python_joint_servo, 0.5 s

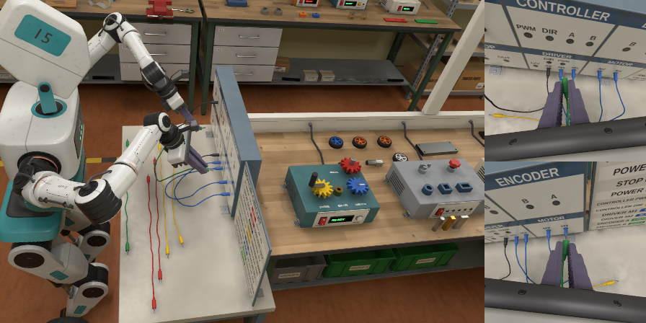R joints 128 43 -105 110 -91 72 -97, 537 -153 244, 57 9 -81, -18 -96 -23, 11. L joints 130 27 -107 104 -89 69 -87, 538 62 244, 58 -9 -81, 18 -96 23, 11. Torso joints 318. Base. Camera 353 -1101 1204, 23 69 -68, 97 -19 13
right.servo_j([2.231, 0.749, -1.833, 1.925, -1.585, 1.260, -1.690])
right.gripper.move(0.011)
left.servo_j([2.263, 0.464, -1.866, 1.817, -1.547, 1.212, -1.523])
left.gripper.move(0.011)
torso.move(0.318)
base.move(0.000, 0.000, 0.000)

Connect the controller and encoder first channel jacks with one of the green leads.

right.servo_j([2.113, 0.733, -1.800, 1.748, -1.564, 1.120, -1.996])
right.gripper.move(0.000)
left.servo_j([2.144, 0.502, -1.845, 1.677, -1.564, 1.077, -1.829])
left.gripper.move(0.000)
